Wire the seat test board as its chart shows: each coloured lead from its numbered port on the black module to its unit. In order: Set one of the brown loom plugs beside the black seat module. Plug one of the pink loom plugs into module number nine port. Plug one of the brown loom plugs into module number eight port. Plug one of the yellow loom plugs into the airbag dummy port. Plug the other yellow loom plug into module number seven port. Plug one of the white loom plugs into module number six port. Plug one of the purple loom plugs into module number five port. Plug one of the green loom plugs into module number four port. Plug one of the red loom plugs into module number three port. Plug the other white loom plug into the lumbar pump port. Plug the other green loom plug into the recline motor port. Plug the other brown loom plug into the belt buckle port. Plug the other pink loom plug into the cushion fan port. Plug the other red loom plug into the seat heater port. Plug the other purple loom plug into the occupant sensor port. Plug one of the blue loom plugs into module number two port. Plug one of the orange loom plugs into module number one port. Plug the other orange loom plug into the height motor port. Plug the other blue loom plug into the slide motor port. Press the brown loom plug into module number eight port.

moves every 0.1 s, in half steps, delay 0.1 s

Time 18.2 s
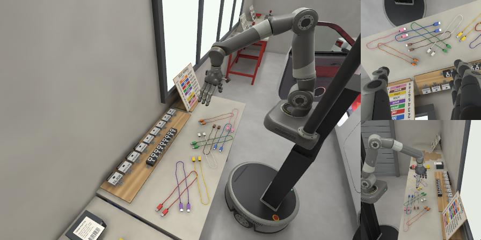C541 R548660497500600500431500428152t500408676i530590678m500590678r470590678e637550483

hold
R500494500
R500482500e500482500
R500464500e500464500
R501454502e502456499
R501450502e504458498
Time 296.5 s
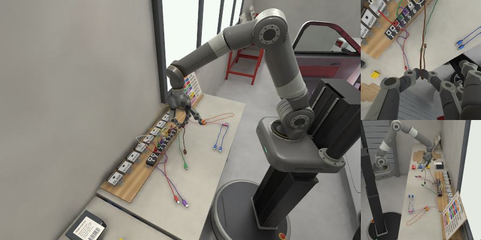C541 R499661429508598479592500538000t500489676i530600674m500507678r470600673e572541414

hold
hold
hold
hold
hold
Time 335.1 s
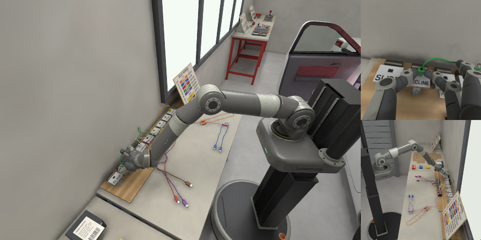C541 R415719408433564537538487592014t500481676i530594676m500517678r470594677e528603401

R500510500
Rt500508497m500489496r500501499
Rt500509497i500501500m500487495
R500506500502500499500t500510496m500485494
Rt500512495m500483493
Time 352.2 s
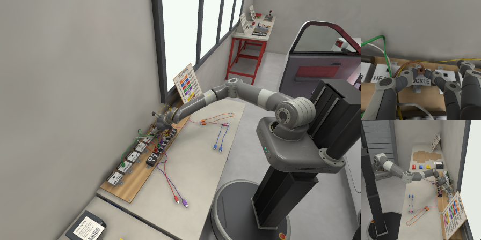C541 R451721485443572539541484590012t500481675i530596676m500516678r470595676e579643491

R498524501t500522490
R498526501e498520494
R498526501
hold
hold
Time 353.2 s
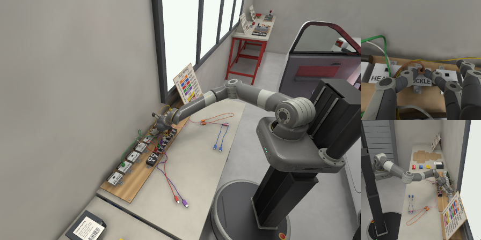C541 R451722485443573539541484590012t500482675i530596676m500516678r470595676e579644491

Rt500497501i500516489m500503500r500517489
Rt500497501i500514489m500503500r500514490
R502500499
R506492495t500498500r500506495
R514484491t500495500m500502500r500502498
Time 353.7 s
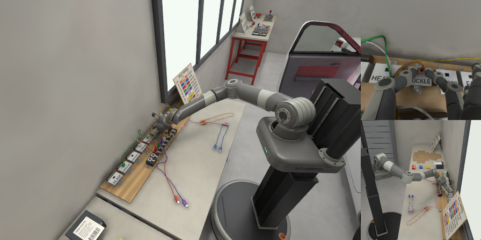C541 R451722485443573539541484590018t500479676i530620660m500520678r470621660e579644491

R527482486500508500500t500495500
R539484479500516500500e508504504
R548480474502524499500t500499500e503506500
R553470473502528499500e497496500
R551448474500518500500e505480506
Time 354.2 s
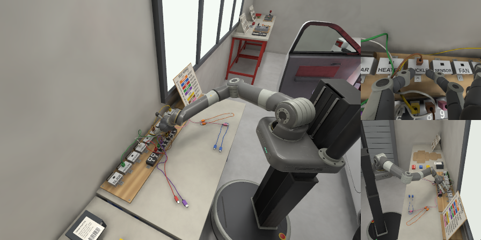C541 R460717480448572545551484585025t500474676i530624657m500522678r470624657e581643492

R551426477499506496500t500501500e522460518
R565418488493500485500e530442522
R581422499486498473500t500501500e544428526
R597440512481496467500e561426528
R608460526481496464500e570438526
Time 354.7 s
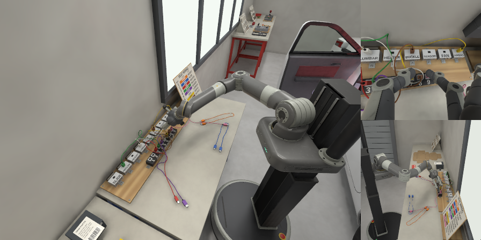C541 R477699476458579544555483582024t500475676i530624657m500522678r470624657e589631497

R613476535480496462500
R613488537477496462500e574458515
R611502542477496462500e567474510
R611510544480496462500e562478507
R610516547480496462500e558480505
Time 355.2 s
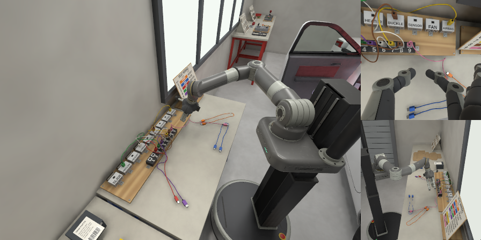C541 R509693484485595526545483588024t500475676i530624657m500522678r470624657e610619503

R610520547479496461500e551482503
R609522546479496461500e538484500
R609522546480494462500e534484498
R609522546480494462500e527488499
R610522547478496464500e522486498
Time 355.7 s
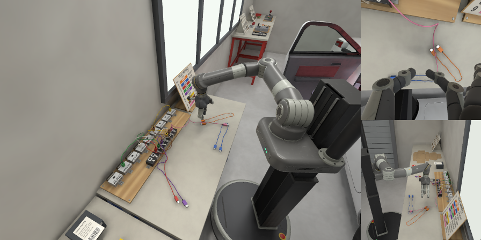C541 R540699496517598508535487593024t500475676i530624657m500522678r470624657e625616503

R607526547478496464500e516484497
R607526547480496462500e504494499
R606530545480496462500e500500500
R601542542481494464500e491512502
R571560530485496469500e473532504
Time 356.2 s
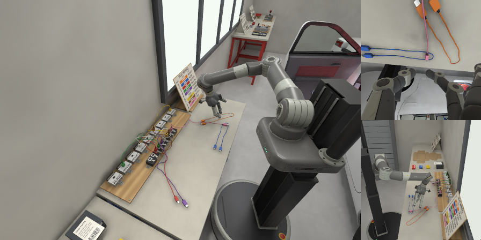C541 R570706508548587490528495596024t500475676i530624657m500522678r470624657e630614503

R534570516488496476500e460546504
R512558506493496485500e468542502
R504538502
R503518500
R499506498501500502500
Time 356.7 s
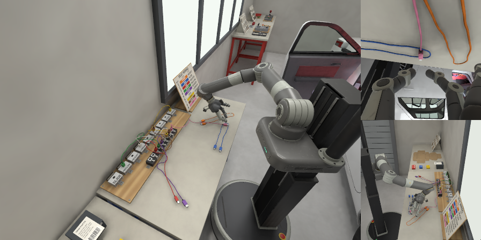C541 R581720512563576484525500597024t500475676i530624657m500522678r470624657e623624504

hold
hold
hold
R502512499
R502524499
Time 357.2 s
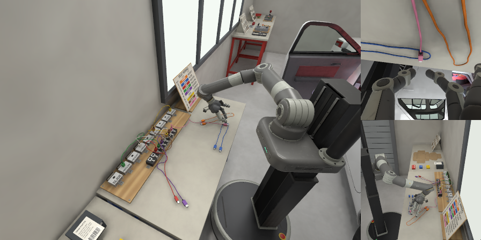C541 R581721512563576484525500597024t500475676i530624657m500522678r470624657e623625504

R502534499500498500500
R503538500e499536498
R502536499500498500500e503536497
R502530499
R502522499
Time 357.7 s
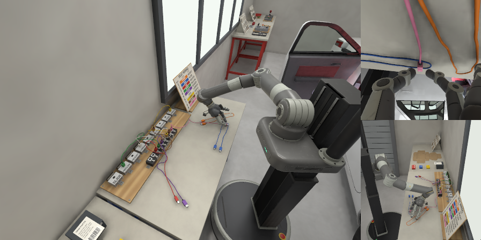C541 R581731512563576484524500597024t500475676i530624657m500522678r470624657e623632503

R500514500
hold
R500502500
hold
Rt500504500m500496500
Rt500505500m500495500
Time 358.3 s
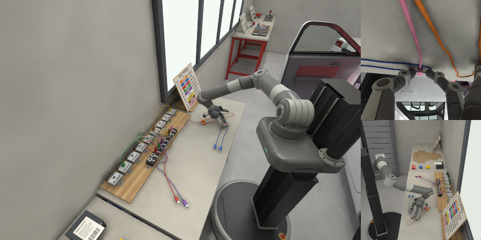C541 R581733512563576485524499597024t500475676i530625657m500522678r470624657e623635503

Rt500505500m500495500
Rt500505500m500495500
Rt500505500m500495500
Rt500505500m500495500
Rt500502499m500498499
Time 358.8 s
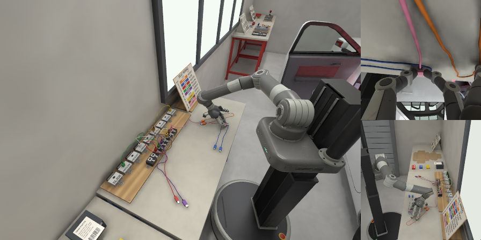C541 R581733512563576485524499597012t500480676i530625656m500516679r470624657e623635503

Rt500506498i500497503m500491497r500497502
Rt500511496i500493506m500484493r500493506
Rt500513495m500480492r500493506
Rt500513495i500493506r500492506
Ri500493506r500492506
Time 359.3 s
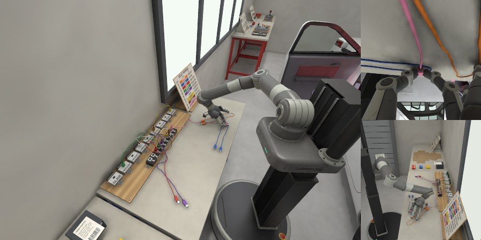C541 R581733512563576485524499597009t500482676i530624658m500514678r470619661e623635503

Ri500492506r500492506
Rr500492505
Ri500492506r500492505
Rr500492505
R502498499i500492506r500492505
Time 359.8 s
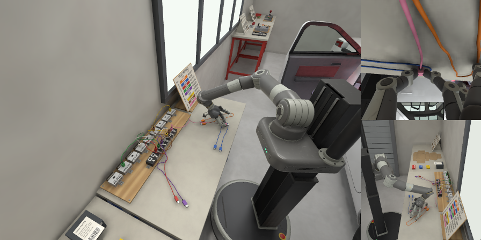C541 R581733512563576486523498597009t500482676i530621660m500514678r470606670e623635503

R502480499r500492504
R501454494500500497500
R492424478511502486500i500492505e464424503
R482402458525504474500t500511496i500492505m500483493r500496501e427396495
R471400441534504472500t500512495i500492505m500482492r500497501e401382482
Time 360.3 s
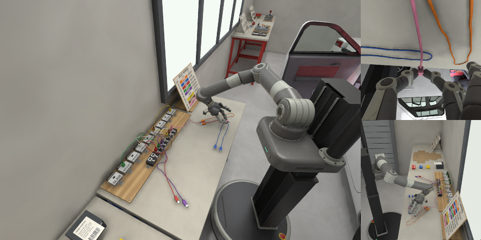C541 R580720509568572491524490597009t500482676i530611667m500514678r470597675e620625504

R468406428538502474500i500492505e388382467
R468408423542500479500i500492504e387386453
R469410420545500482500i500492504e393396440
R469410420544498488500i500493504e401400428
R470416424543496493500e410408421
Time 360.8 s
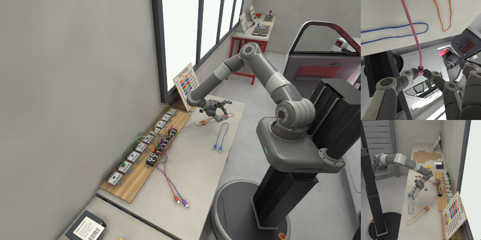C541 R572695490581557516519449584008t500482676i530600673m500514678r470594676e593593494

R476442442533498496500i500496502e436438436
R484472461517500499500
R490488472512500498500
R490490475511498501500
R487488472511498501500e463470455
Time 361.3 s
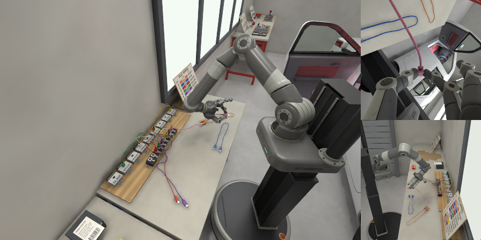C541 R568684478581550530517431570008t500482676i530595676m500514678r470594676e577578479

R489488470512498498500t500508497m500487494e446454428
R490490472513498500500t500507497i500499501m500488495e440444404
R486494467514498504500t500509497m500486494e442448393
R480506457516496507500t500510496m500484493e451480424
R478518448522496508500t500511496i500501500m500482492e462516469
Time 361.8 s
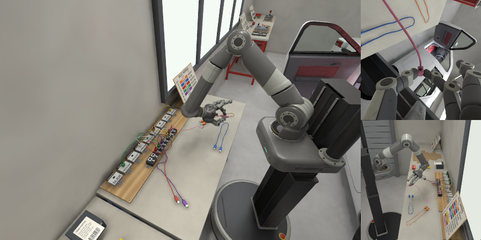C541 R564681469579547540516422560009t500482676i530594677m500514678r470594676e563567458

R480524447522496508500t500512496m500481492e468540502
R477532436524494511500e458552498
R470546419531492516500i500499500e432554454
R466558404536490522500e418550412
R462560399537488527500e420550392
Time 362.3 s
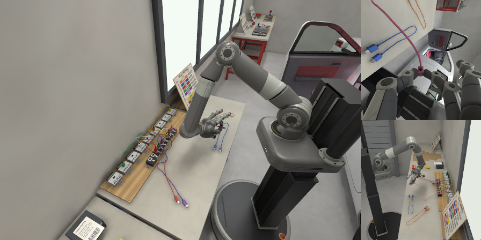C541 R556691450571543556524411539008t500483676i530594677m500514678r470594676e550577450

R463560401534488532500e432550385
R465560402529488536500e446548382
R467564406525488537500e457556393
R470576416521488539500e466562404
R479584440519488539500e474566413
